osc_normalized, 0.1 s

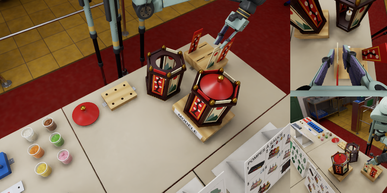R 721 9 223, -15 -50 -85, -96 29 0, 24. Base. Camera 893 -842 902, -33 44 -84, 78 62 2

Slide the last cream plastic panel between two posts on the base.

[0.000, -0.002, -0.003, 0.000, 0.000, 0.000, 0.60, 0.000, 0.000, 0.000]
